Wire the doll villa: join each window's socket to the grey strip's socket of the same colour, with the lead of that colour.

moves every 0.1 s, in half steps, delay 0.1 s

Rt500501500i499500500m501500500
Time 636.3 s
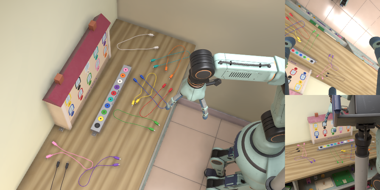C561 R551771392500600499474499404142t500418647i571541647m429541647e635729394

R499518492503508497500t500512500i490494500m510494500
R498548480506524489500
R494576469510536482500t500510499i491495499m509495499
R492592462513544477500t500507499i491495499m509495499
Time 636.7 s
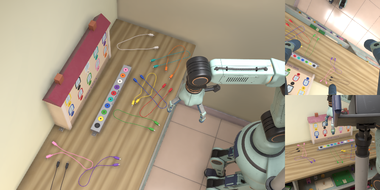C561 R551780389507600503459506409124t500430647i560535647m440535647e632730393

R490602458515550476500t500506500i490495500m510495500
R491606457513552475500t500506500i490494500m510494500
R493608458513554475500t500506500i489494500m511494500
R493608458513554475500t500507500i490494500m510494500
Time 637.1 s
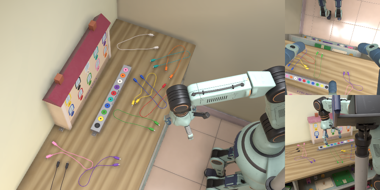C561 R550803380529596507431526433100t500438646i549528647m451528647e617736389

R492606460515552476500t500508500i490494500m510494500
R494608459515552476500t500508500i490494500m510494500
R494608459513554475500t500509500i490494500m510494500
R493608461513554475500t500509500i490494500m510494500
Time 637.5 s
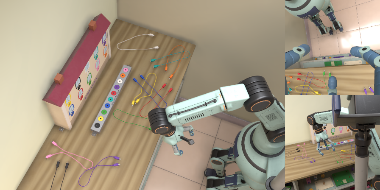C561 R549826370549587502418547467076t500448646i537521647m463521647e599746385

R492606462515552476500t500511500i490494500m510494500
R495604462513552477500t500512500i490494500m510494500
R495594465511546480500t500512500i489494500m511494500
R496580471510540482500t500512500i490494500m510494500
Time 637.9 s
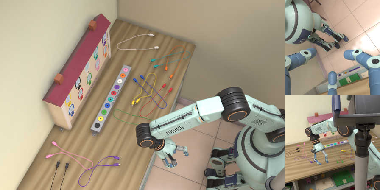C561 R548848362562578490422563504048t500462647i525515647m475515647e585761383

R498564477507530488500t500512500i495497500m505497500
R498548483505520491500t500512500i496498500m504498500
R499530489502512494500t500501500i497498499m503498499
Rt500507497i487492494m513492494
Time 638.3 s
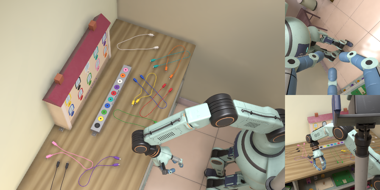C561 R547859358566573482430569519030t500475647i519511647m481511647e579769382

R500502500t500505500i499499500m501499500
Rt500510497i491495496m509495496
Rt500498502i505503503m495503503
Rt500499501 B502498499
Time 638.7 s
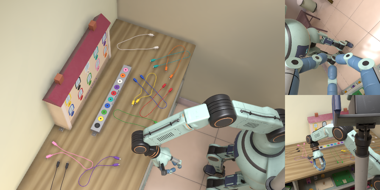C561 R547859358566573482430568520014t500481645i512507644m488507644e579769382

B506494497
Ri503502501m497502501 B513488495
Rt500501500 B519481492
B524476490
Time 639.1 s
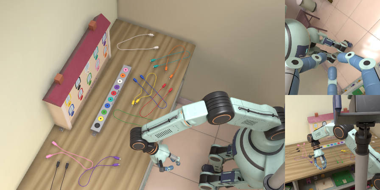C561 R543859365566573481430568521025t500479646i517510647m483510647e575769389

B529471488
B532468487
B534466486
B536464485
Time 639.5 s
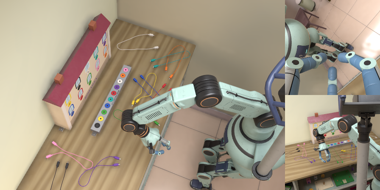C561 R533859386565573478431568523025t500480646i518510647m482510647e566769409

B536464485
B534466485
B531469486
B528472488
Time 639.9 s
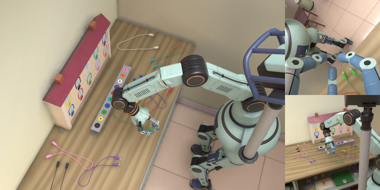C561 R522859410564573475432568526025t500480646i518510647m482510647e556769431

B524476490
B518482493
B513487495
B506494497
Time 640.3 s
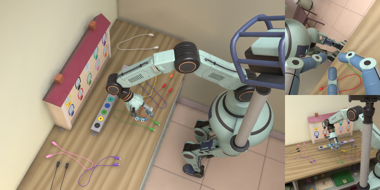C561 R517859424563573474433569528025t500480646i518510647m482510647e551769444

hold
hold
hold
hold
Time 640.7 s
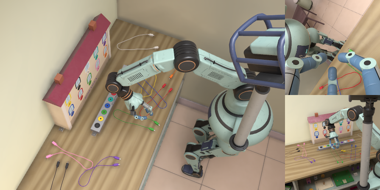C561 R517859423563573474433568528025t500480646i518510647m482510647e551769444

R497506503
R487530503
R477556507
R472572508
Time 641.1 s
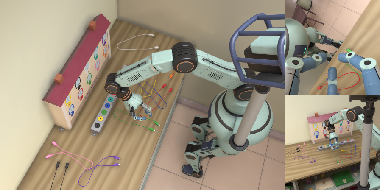C561 R514865424563573474433569528025t500480646i518510647m482510647e548774445

R477576507
R485564503
R494546501
R498524499
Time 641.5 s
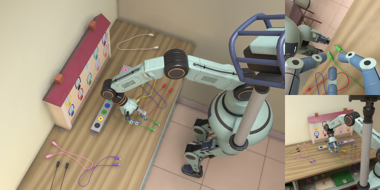C561 R511879425564573474433569528025t500480646i518510647m482510647e543785445

R500508500
hold
hold
R515520497
R532542493
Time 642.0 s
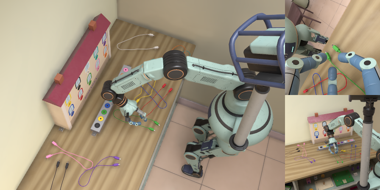C561 R511880425563573474433568528025t500480646i518510647m482510647e542785445

R543556489502500501500
R546562488
R540554489
R530544491
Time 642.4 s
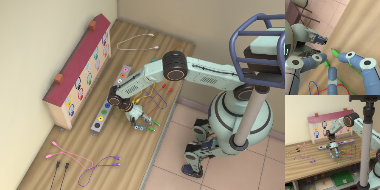C561 R520893423563573474432568528025t500480646i518510647m482510647e542786444

R517532495
R510524498
R506512499
R503504500
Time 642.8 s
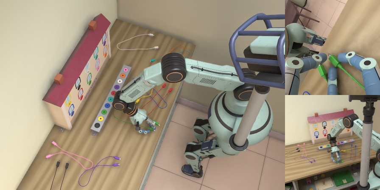C561 R524899422563573474432568529023t500480646i517509646m483509646e541788443

hold
Ri501502501m499502501
Rt500504500i496500501m503499501
R500504500i496499501m504499501
R500506500t500505500i496499500m504499500
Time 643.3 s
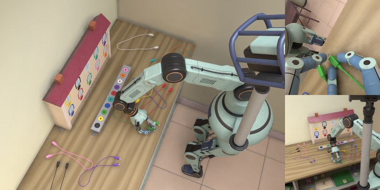C561 R524899422563574474432568529020t500482646i516508646m484508646e541788443

Rt500505500i495499500m505499500
Rt500504500
Rt500502499i496500499m504500499
R500498500t500508495i487495492m513495492
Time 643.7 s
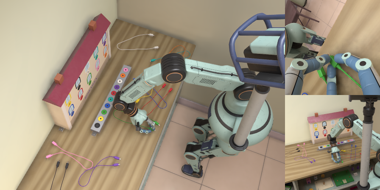C561 R524900422563574474432568529010t500487646i512505647m487505647e541789443

R500492500t500514491i479490485m521490485
R500484500t500515491i477489484m523489484
R500476500t500515490i472488479m528488479
R500474500t500517489i470487477m530487477
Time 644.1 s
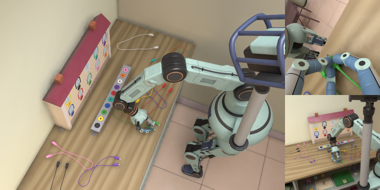C561 R524897422563574474432568529004t500493642i511502644m489502644e542786443

R500482500
Ri470488477
Rt500515490m530488477
Ri470489477m530489477
R500496500499498502500i469488476m531488476
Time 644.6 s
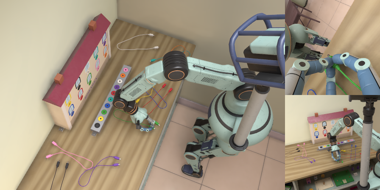C561 R524894422563574474432568529003t500494642i511502644m489502644e543785443

R496480502494490511500t500516488i468488474m532488474
R490460502488478521500
R478446508484468529500t500516489m533488474
R466442513481464533500
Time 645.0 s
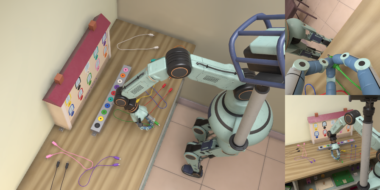C561 R521887423556580477420559513002t500494642i511502644m489502644e547776443

R451446519477460538500i467488474
R443450523477458541500
R437456526477456541500
R433464528477456541500t500515490i467488473m533488473
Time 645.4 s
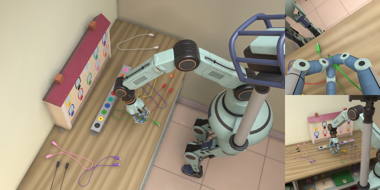C561 R509876428537590477408532477002t500494642i511502644m489502644e553766446

R430472528477456541500
R429476530477456541500
R429482530477456541500
R428490531477458541500m534489473
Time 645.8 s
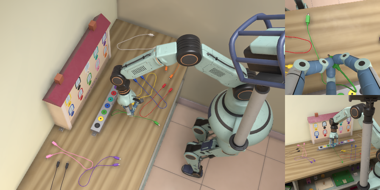C561 R495871433521593471414503449002t500494642i511502644m489502644e554765449

R426498530477458541500
R426504530476456542500i466489473
R428514531476456542500t500514491
R431522531477458541500i466489472m534488472
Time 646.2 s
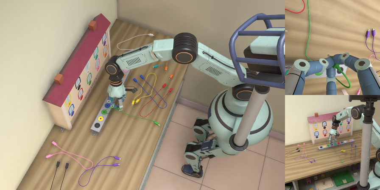C561 R477872440502590456444465425002t500495642i511503644m489503644e550772457

R436534528478460539500
R447540524480464538500
R459542518482468532500
R471538513487474525500
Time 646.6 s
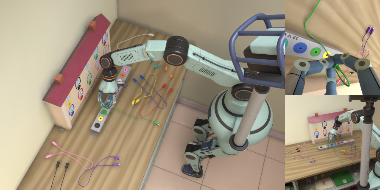C561 R465879445493582443477443421002t500495642i511503644m489503644e544788464

R480534509490482518500m535489472
R485528506493490512500i465489471
R493518502495496506500t500513492m535488471
R499506502
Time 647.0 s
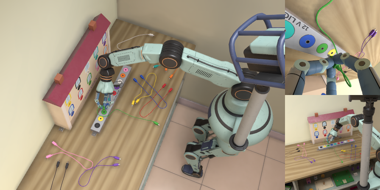C561 R461885446491578437491437423002t500495642i511503644m489503644e542797467

hold
Rm535489471
R500502500
R499512502503500500500t500512492
R500522503
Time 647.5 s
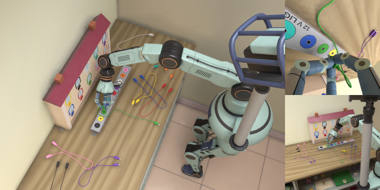C561 R461885446491578438491437423002t500495642i511503644m489503644e541797467

R502522501i464489470m536489470
R502514501
R500508500i465489471m535489471
R500508500
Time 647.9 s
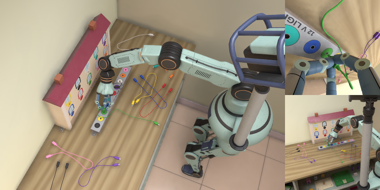C561 R461889447491578438491438422002t500495642i511503644m489503644e541799467

R500508500t500511493m536489471
R500506500i464489470m536489470
R500506500
R500510500i465489471m535490471
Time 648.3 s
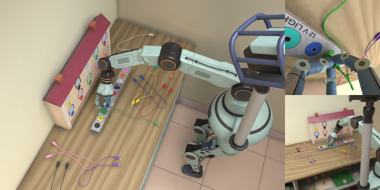C561 R461890447491578438491438422002t500495642i511503644m489503644e541800467

R500512500i465490472m535490472
R500512500
R500510500t500510494
hold
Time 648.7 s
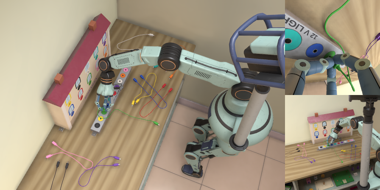C561 R461891447491578438491437423002t500495642i511503644m489504644e540801467

hold
R501512498t500509494
R500518497
R500526497
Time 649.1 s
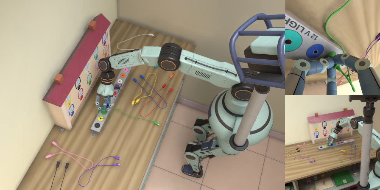C561 R461892447491578438491437423002t500495642i510503644m489504644e540802467

R500530497t500509495
Rt500515489i469484474m531484474
hold
R501524496
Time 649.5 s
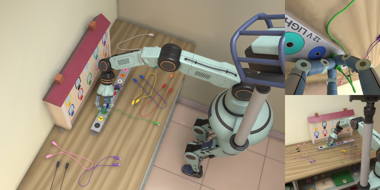C561 R461893447490578438491437423001t500498640i510505644m489505644e540803467

hold
R501522496t500510493i475487482m525487482
R500512497t500503498i491495495m509495495
R501502498t500499500i501500500m499500500
R501498498t500496500i502501500m498501500
R500498497t500495500i504502500m497502500
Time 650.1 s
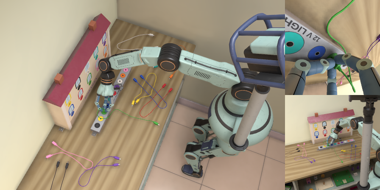C561 R461893447491578438491437423005t500496641i512506645m487506645e540802467

R498498499
R500498500
R500496503t500496502i501501501
R501490506t500492504i502502501m498502501
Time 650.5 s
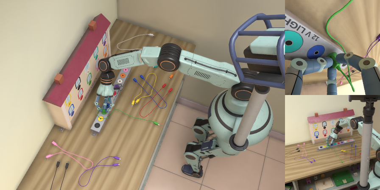C561 R461892447491578438491438422012t500492641i515507645m485507645e540802467

R505476512t500491504i502502501
R512462517501500498500t500492503i502502501m498502501
R522456518504506493500t500495502
R530458514507516485500t500497502i501501501m499501501
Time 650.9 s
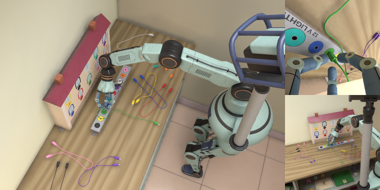C561 R464885450492579439488439422022t500481645i517509646m483509646e543795468

R538462508512526476500m499501501
R546466501517534467500
R553472495519540461500
R560478490520544457500
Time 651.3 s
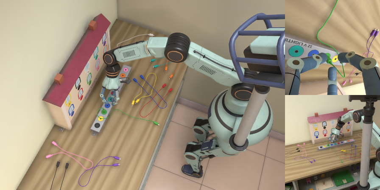C561 R472879451495585448462451422025t500480647i518510647m482510647e546783466

R564484488521546455500
R564490485523546457500
R564496482523546457500
R563502479521546455500
